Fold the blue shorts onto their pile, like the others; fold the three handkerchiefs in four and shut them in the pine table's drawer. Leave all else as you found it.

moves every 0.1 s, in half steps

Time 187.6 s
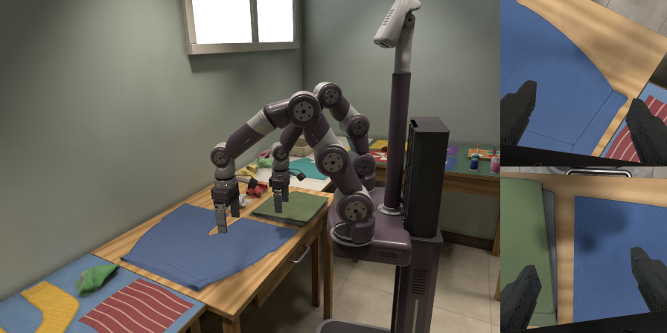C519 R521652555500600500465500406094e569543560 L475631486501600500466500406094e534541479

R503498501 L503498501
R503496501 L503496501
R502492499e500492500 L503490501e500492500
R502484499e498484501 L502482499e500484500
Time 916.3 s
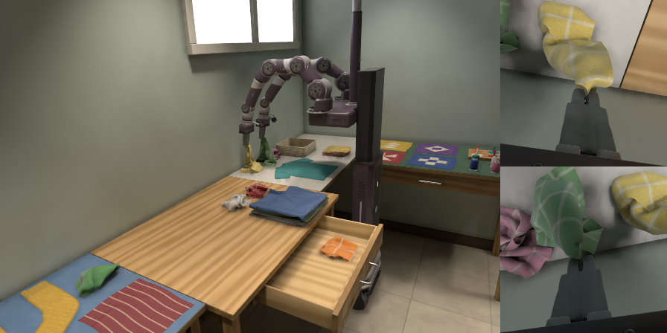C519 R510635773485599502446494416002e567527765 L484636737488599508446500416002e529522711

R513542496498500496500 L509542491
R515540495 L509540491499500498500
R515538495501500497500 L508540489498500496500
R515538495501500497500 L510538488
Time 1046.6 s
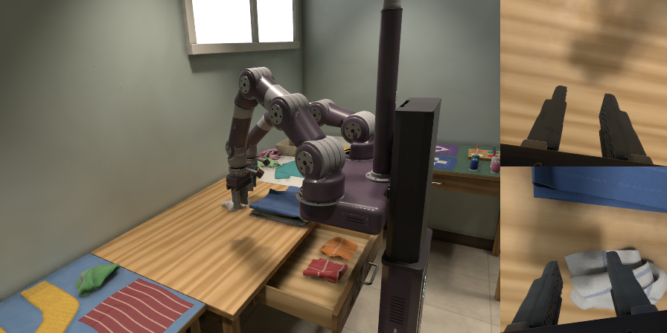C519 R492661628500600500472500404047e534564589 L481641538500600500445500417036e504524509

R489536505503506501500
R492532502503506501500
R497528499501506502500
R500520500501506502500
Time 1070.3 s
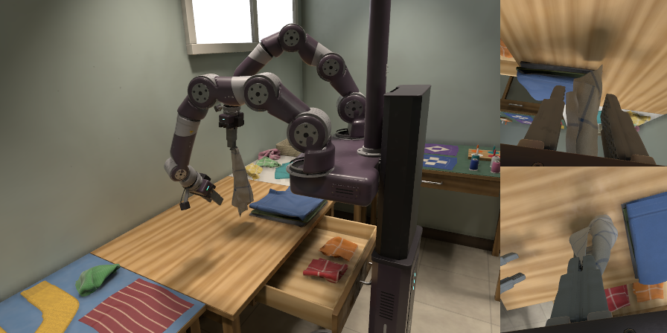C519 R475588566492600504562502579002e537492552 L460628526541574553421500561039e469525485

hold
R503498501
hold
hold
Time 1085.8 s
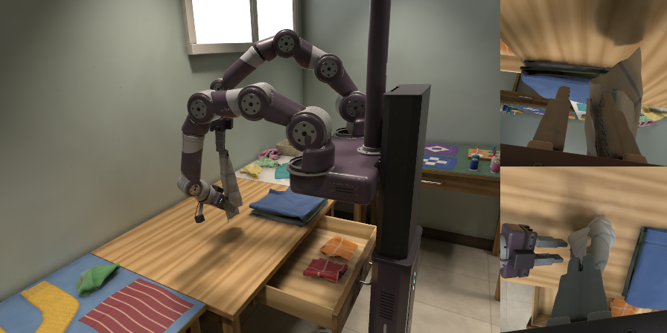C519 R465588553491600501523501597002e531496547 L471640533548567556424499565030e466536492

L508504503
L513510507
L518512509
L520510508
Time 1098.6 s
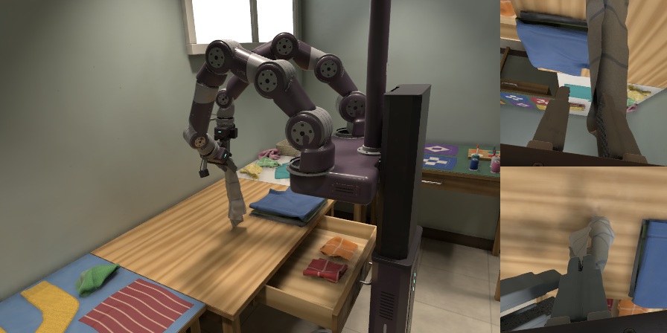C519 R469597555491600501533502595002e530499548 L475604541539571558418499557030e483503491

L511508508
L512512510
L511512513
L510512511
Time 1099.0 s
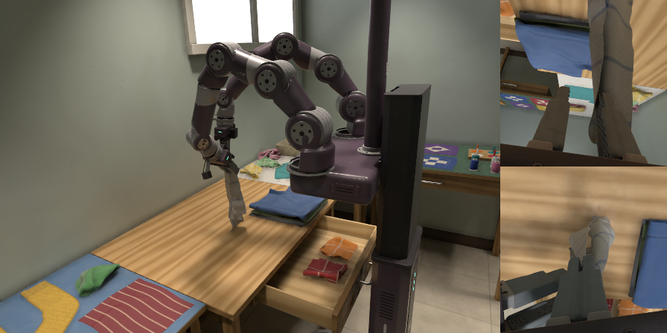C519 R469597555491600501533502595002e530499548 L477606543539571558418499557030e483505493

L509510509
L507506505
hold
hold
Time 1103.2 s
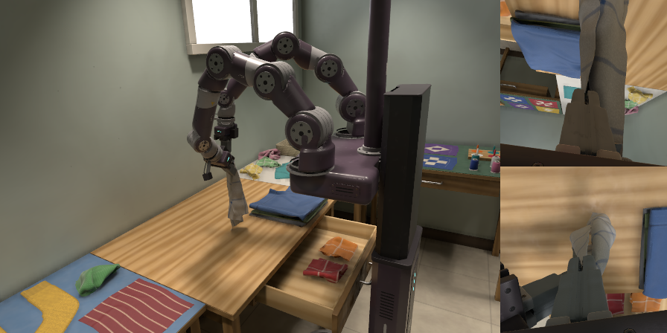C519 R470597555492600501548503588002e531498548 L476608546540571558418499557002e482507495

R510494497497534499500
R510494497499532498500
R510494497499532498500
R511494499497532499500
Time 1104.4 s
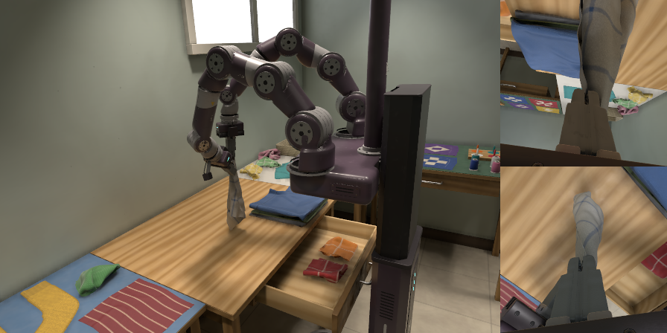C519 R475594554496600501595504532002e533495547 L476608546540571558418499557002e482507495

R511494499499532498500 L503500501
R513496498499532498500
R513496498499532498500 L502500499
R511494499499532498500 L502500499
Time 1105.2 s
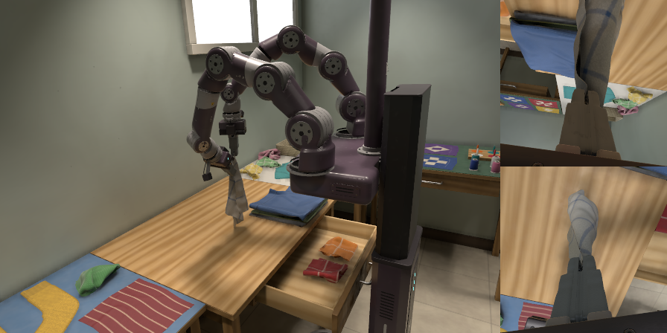C519 R478593553499600501599501486002e535494547 L476609546540571558418499557002e482507495

R507492501497524499500 L502502499
R508490503499520498500 L502504499499500503500
R506490504500516500500 L502506499
R506490504500512500500 L502510499496498502500
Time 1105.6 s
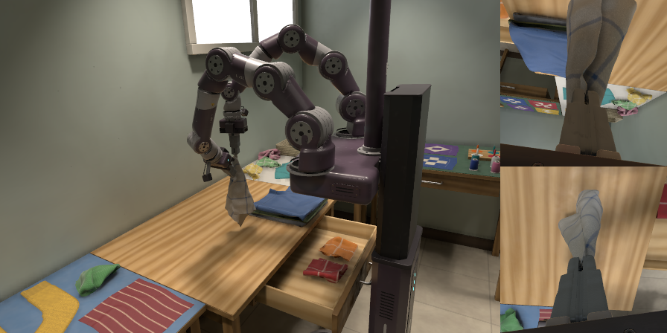C519 R479592554500600501594501467002e536493547 L476610546539572558418499557002e482508496

R506488504500512500500 L502514499496498502500
R506486504500512500500 L502514499
R506486504500512500500 L499516498497500504500
R506486504500514500500 L499518498
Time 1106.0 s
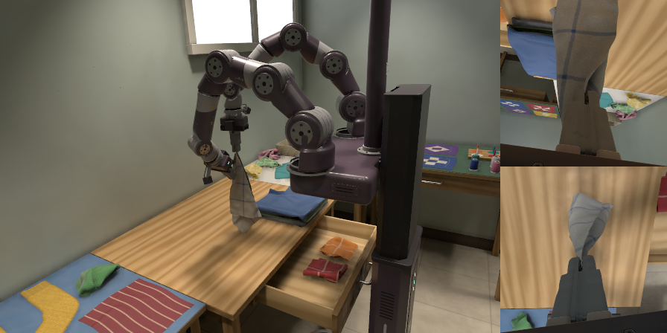C519 R480590555500600501592501460002e537492547 L476613546538573557417499556002e481510496

R507486505500514500500 L499518498
R506488504500512500500 L501516497498498501500
L502508499
hold
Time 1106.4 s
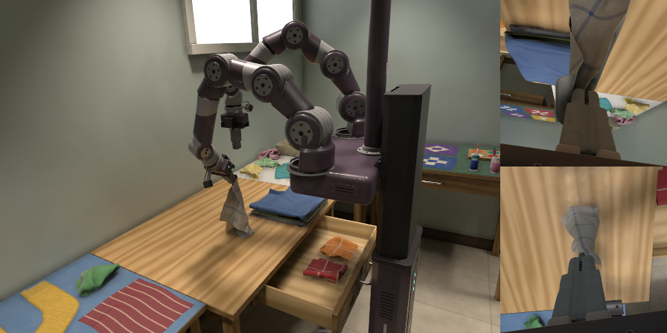C519 R481587556500600501587501451001e539490548 L475617546537574556417499556002e480512497

hold
hold
hold
hold
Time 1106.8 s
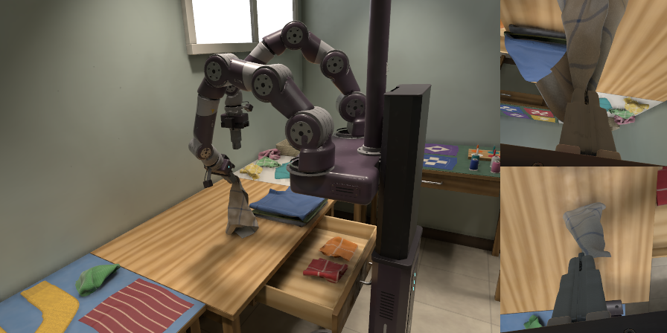C519 R481587556500600501587501451001e539491548 L475617546537574556417499556002e480512497

hold
hold
hold
hold
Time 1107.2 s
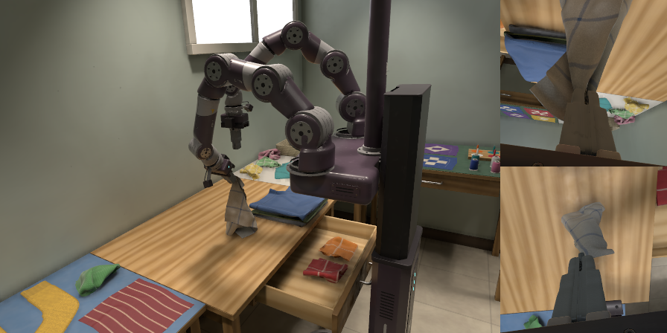C519 R481587556500600501587501451001e539491548 L475617546537574556417499556002e480512497

hold
hold
hold
hold
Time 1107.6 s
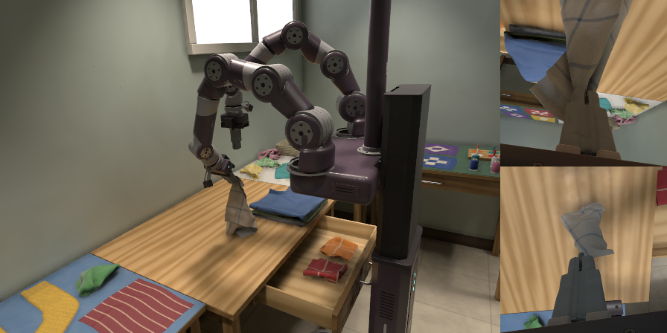C519 R481587556500600501587501451001e539491548 L475617546537574556417499556002e480512497

hold
hold
hold
hold
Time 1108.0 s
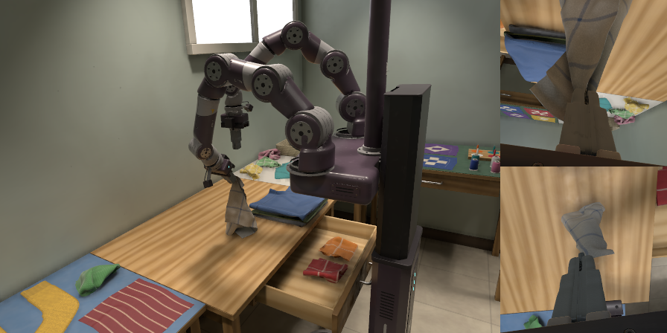C519 R481587556500600501587501451001e539491548 L475617546537574556417499556002e480512497

R507498505498500501505 L501494497500504504500
R512498514495500503508 L499488494498510510500
R516500523493502504500 L498482492496516513500
R519504529491502504504 L497478490496518518500
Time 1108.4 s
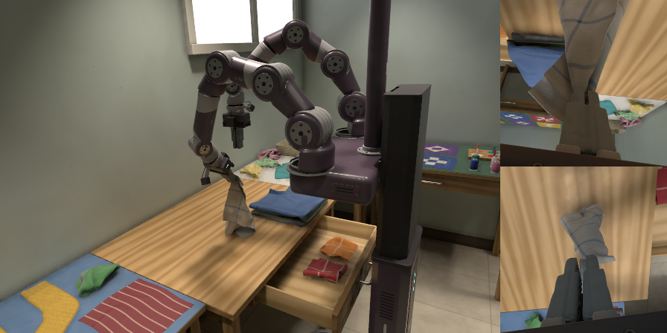C519 R482587558498600498587500451008e540490550 L475615545536576554420496560002e482509497

R517506530492500506500 L495476489495520521500
R516506528492500506504 L493478490495522521500
R516508523491502504500 L494478492495522521500
R513508522491502504505 L496478491496520520500
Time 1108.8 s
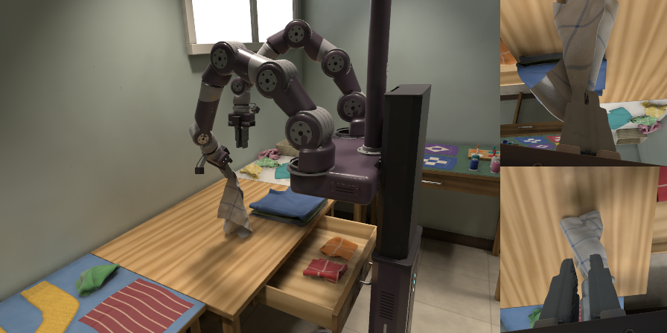C519 R486589564494599490587500450016e542489555 L473610542531584544433486573002e486503496

R512508519489500505500 L496480493496520520500
R510510515489500505500 L496482493494522519500
R509514513489500505500 L497482495493524517500
R507516514489500505504 L499482494494524514500
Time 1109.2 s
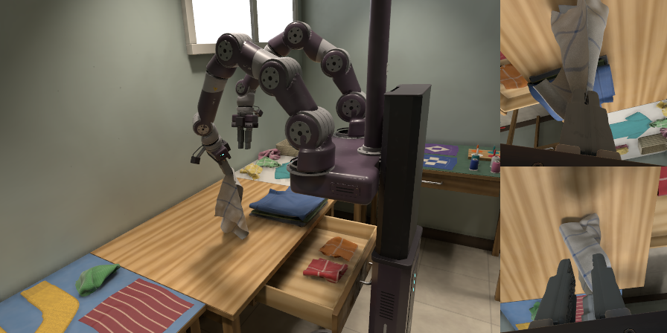C519 R488592568491598483587500450021e543490559 L472607541526589538447481582002e490499496

R506518513490500507500 L499484494494524514500
R505520511488500508500 L497484495494526514500
R507524510487500506500 L499484494494526514500
R505526511490498507505 L499484494494524514500
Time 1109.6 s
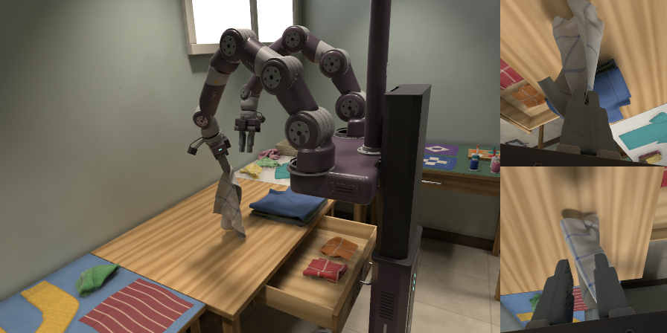C519 R489597571485595473587499450025e542493564 L471603540522594528468480593002e493496496

R504526509490498507500 L497484495494524514500
R504528507487500506500 L498484496494524514500
R503528505487500506500 L500486496494526514500
R502528504488500508504 L500488496494526514500
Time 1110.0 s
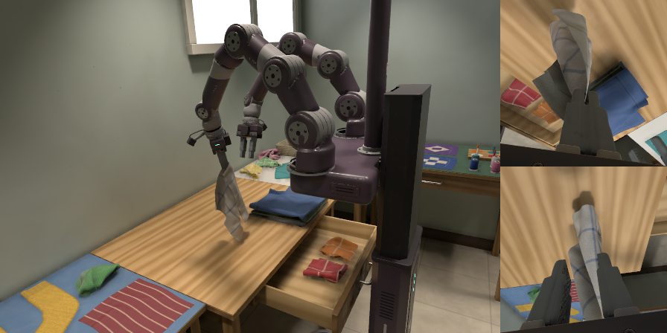C519 R489604573481592465587499451030e540499570 L470600539516597520488482598002e497493497

R501528502488500508500 L500490496494524514500
R500528500490500507500 L500490496494524514500
R497526499490500507500 L498490496495526512500
R496526497487500506500 L499490498495528507500
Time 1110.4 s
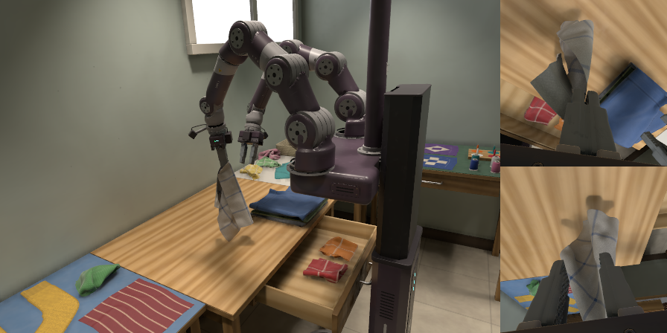C519 R489610574477587457588500452034e538505574 L469598538509599513509486599002e500492497

R496526497487500506500 L501492497495528507500
R496528497488500508503 L501494497493528508500
R497528495488500508500 L501492497493528508500
R497528495488500508500 L501492497494528505500
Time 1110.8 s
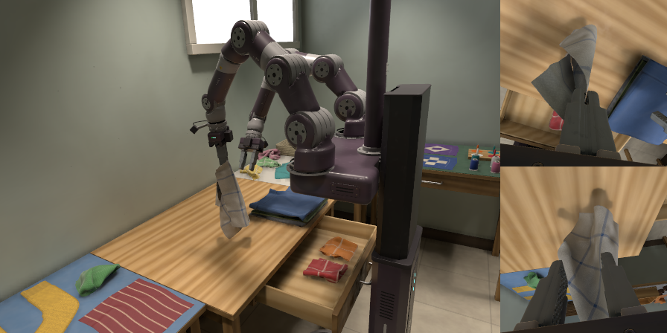C519 R487617573473581449588500452037e536512579 L469597538506600507531492595002e501491499

R496528496488500508500 L500494496494528505500
R495530494487500506500 L500496496495526507500
R495526494489500505500 L501494497496524506500
R495522494492500506500 L501496497496522504500
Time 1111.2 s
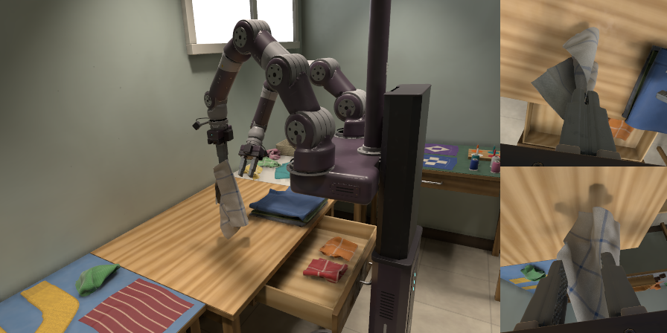C519 R486623572469575442588499453037e533521583 L469596538502600502549497587002e503491499

R496516493494500505500 L501496497496516504500
R499512494495500503500 L501498497497510504500
L501498497499506503500
hold
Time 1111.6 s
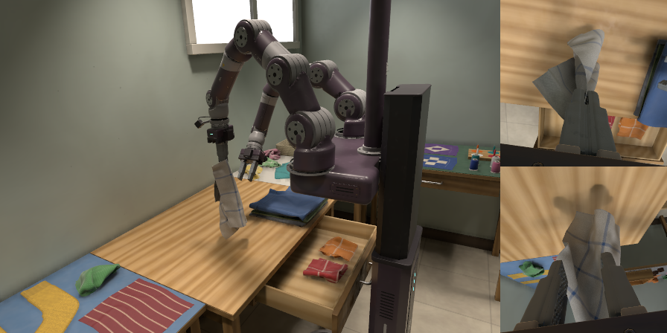C519 R485626571468572438588500453037e533525585 L468596538500600500557500582002e503491500

hold
hold
hold
hold
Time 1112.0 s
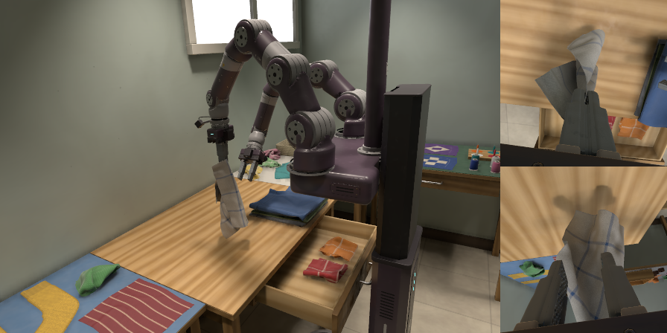C519 R485626571467572439588500453037e533525585 L468595538500600500557501582002e503491500

R501498497 L500500496
hold
L503498496
R501498497
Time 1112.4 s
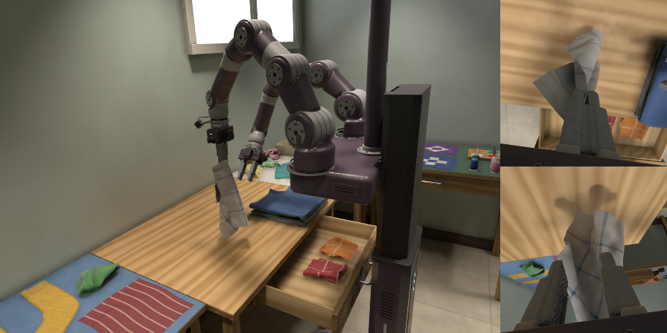C519 R485626571468572439588500453037e533525584 L468596537500600500557500582002e503491500

hold
hold
hold
hold
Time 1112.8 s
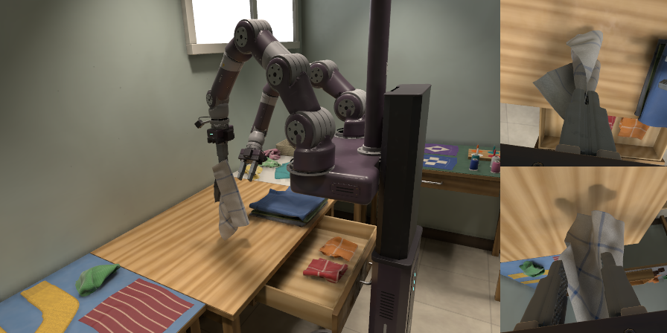C519 R485626571468572439588500453037e532525584 L468596537500600500557501582002e503491500

hold
hold
hold
hold
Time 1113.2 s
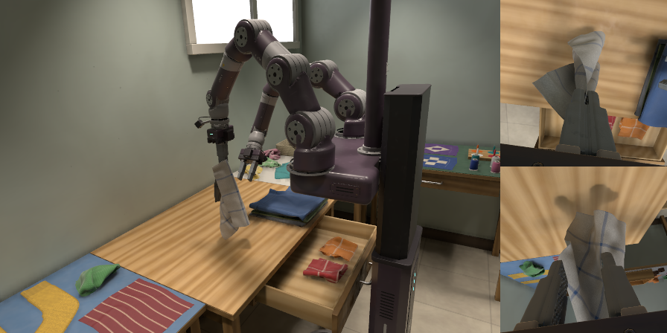C519 R485626571468572439588500453037e532525584 L468596537500600500557501582002e503491500

hold
hold
hold
hold
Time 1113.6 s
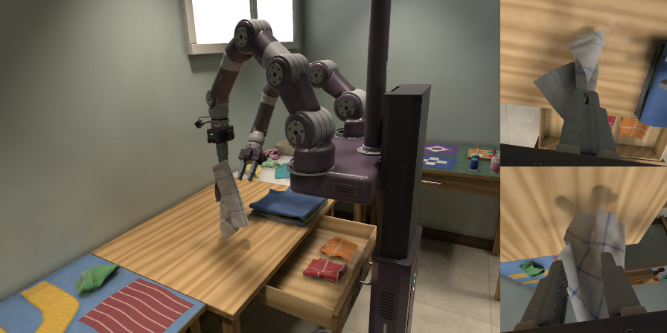C519 R485626571468572439588500453037e532525584 L468596537500600500557501582002e503491500

hold
hold
hold
hold
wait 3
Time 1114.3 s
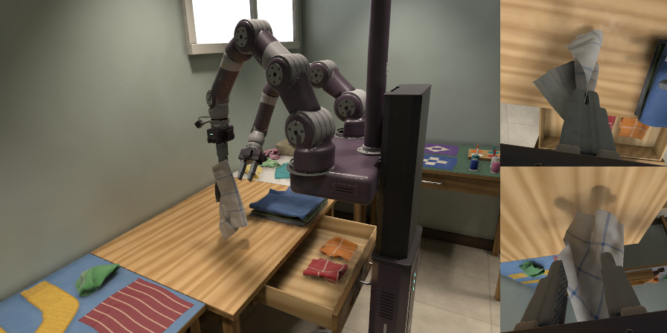C519 R485626571468572439588500453037e532525584 L468596537500600500557501582002e503491500

hold
hold
hold
hold
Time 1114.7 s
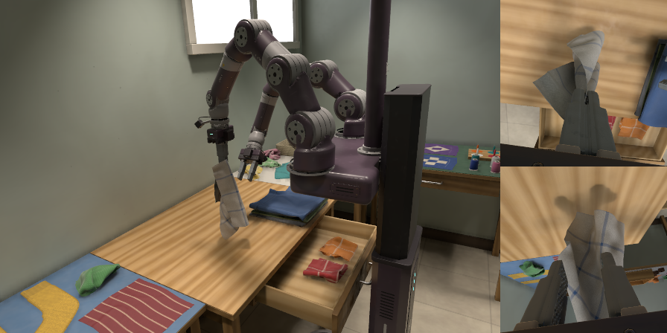C519 R485626571468572439588500453037e532525584 L468596537500600500557501582002e503491500

hold
hold
hold
hold
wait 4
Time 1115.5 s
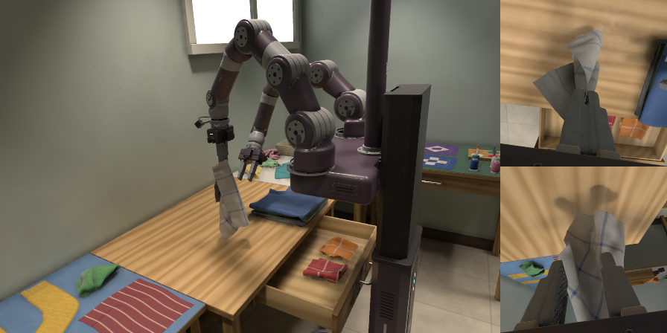C519 R485626571468572439588500453037e532525584 L468596537500600500557501582002e503491500

hold
hold
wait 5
L500498500500494500500
L500498500500486500500
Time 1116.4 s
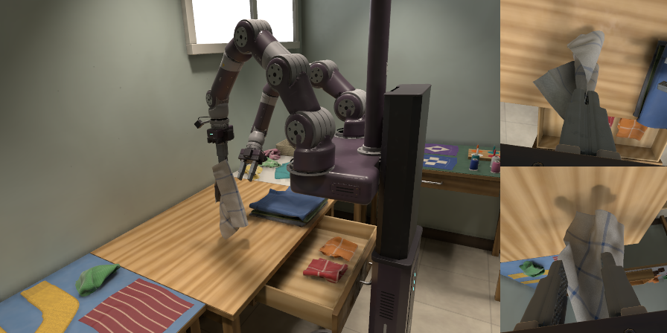C519 R485626571467572439588500453037e532525584 L468596537500600500554501584002e503491500

L498498501502476499500
L497498504502470499500
L497498504500468500500
L497498504500466500500
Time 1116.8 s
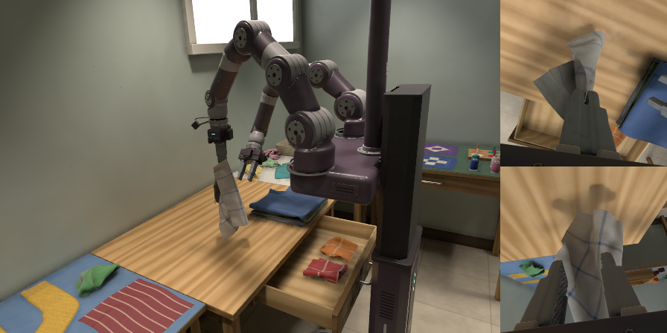C519 R485626571468572439588500453037e532525584 L467596538500600500534500594002e503491500

L497498504500466500500
L499498503500468500500
L499498503500468500500
L499498503500468500500
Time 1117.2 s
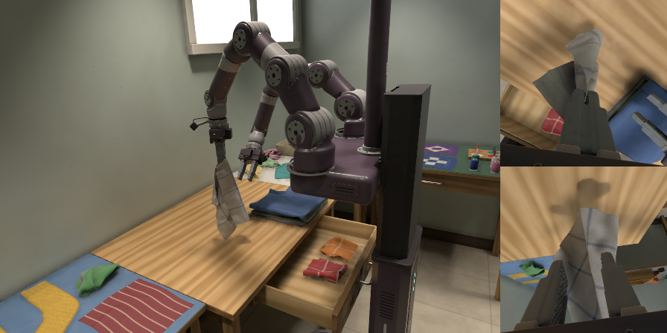C519 R485626571467572439588500453037e532525584 L467595539500600500509500600002e502492501

L497500504500468500500
L497500504500468500500
L497498504500466500500
L497496504501466502500
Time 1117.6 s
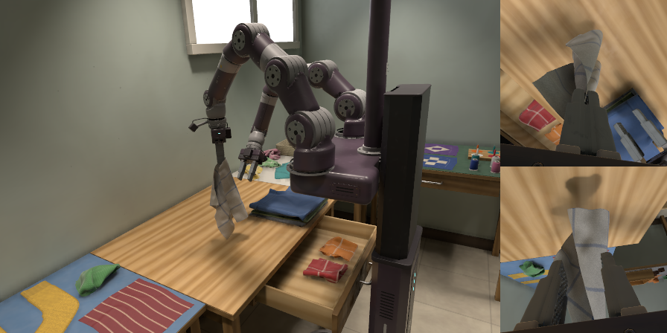C519 R485626571468572439588500453037e532525584 L466596541500600500484500599002e502493502

L499498503501468502500
L499498503500468500500
L497498504500468500500
L497498504500468500500
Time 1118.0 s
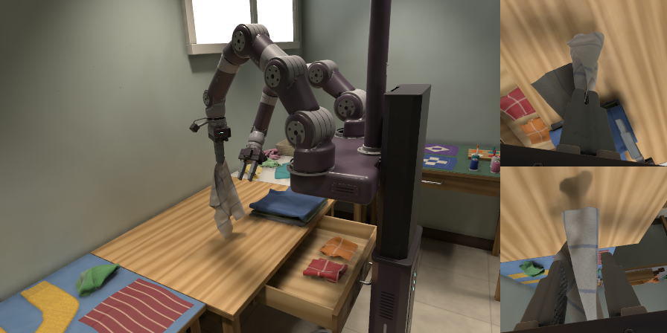C519 R485626571467572439588500453037e532525584 L465596542500600500460500592002e501493502

L499498503502466499500
L499498503502466499500
L499498503500468500500
L499500503500468500500
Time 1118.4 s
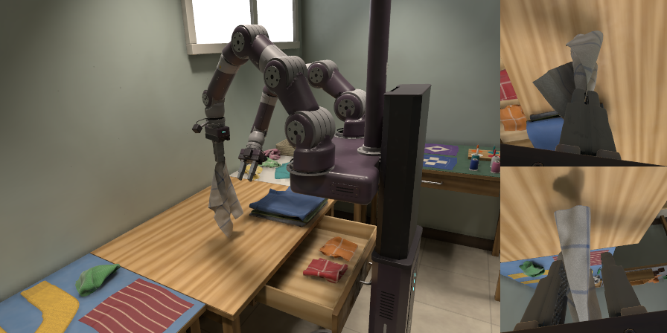C519 R485626571467572439588500453037e532525584 L464596543500600500438500579002e501494503

L499498503500468500500
L499498503500468500500
L499498503500466500500
L499498503500466500500
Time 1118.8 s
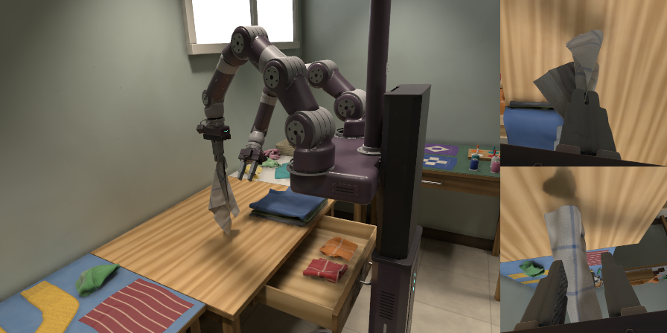C519 R485626571467572439588500453037e532525584 L464596544500600500420500561002e500495503

L499498503500468500500
L499498503500468500500
L498500501500468500500
L498500501502468499500
